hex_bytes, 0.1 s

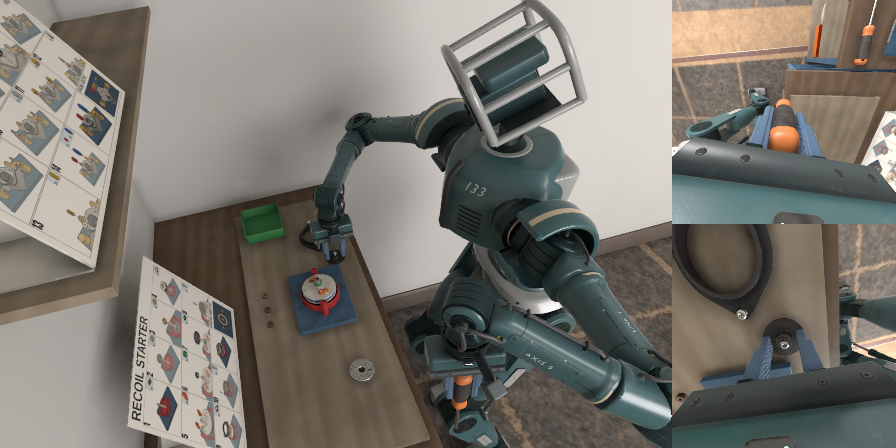R -101 1003 990, -1 100 0, 97 1 25, 34. L 132 747 408, 2 100 -3, -100 2 -4, 29. Base. Camera 1030, -6 67 74, 100 10 0

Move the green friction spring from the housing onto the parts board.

8007FF78D800800800AFB800800800800800800FEB800800800
